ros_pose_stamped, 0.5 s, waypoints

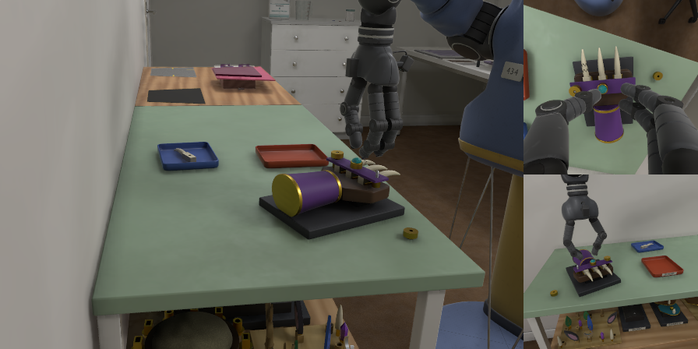R 719 52 954, 0 0 -100, 15 99 0, 31, tips 0 -28 176, 15 26 178, -15 26 178. Camera 1366 749 1225, -49 -80 -34, -86 51 3
pose: {position: {x: 0.7192, y: 0.0521, z: 0.9536}, orientation: {x: 0.073, y: 0.997, z: 0.000, w: 0.001}}
gripper: {position: 0.0314}
thumb: {thumb_x: 0.0000, thumb_y: -0.0280, thumb_z: 0.1762}
index: {index_x: 0.0152, index_y: 0.0260, index_z: 0.1775}
middle: {middle_x: -0.0152, middle_y: 0.0258, middle_z: 0.1780}

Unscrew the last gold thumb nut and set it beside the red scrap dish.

pose: {position: {x: 0.7173, y: -0.0235, z: 0.9482}, orientation: {x: 0.382, y: 0.924, z: 0.000, w: -0.002}}
thumb: {thumb_x: 0.0000, thumb_y: -0.0281, thumb_z: 0.1761}
index: {index_x: 0.0152, index_y: 0.0259, index_z: 0.1776}
middle: {middle_x: -0.0152, middle_y: 0.0259, middle_z: 0.1780}
